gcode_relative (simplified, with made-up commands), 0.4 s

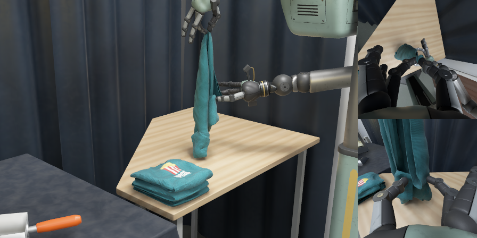R 443 -38 964, 75 63 -20, 64 -77 0, 39, tips 0 -29 145, 23 103 129, 0 27 146, -23 102 129. L 463 22 1212, 26 -42 -87, -39 -87 30, 0, tips 0 11 145, 23 -78 145, 0 -6 149, -23 -77 146. Base. Camera -479 1261 1353, 62 -73 -29, -76 -65 1

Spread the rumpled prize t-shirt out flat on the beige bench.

T1 G91 G1 X2.1 Y0.4 Z1.6 A0.0 B0.0 C0.0 S24.6
T1 M100 (thumb) 0.0 6.1 0.0
T1 M100 (middle) 0.0 -6.4 0.0
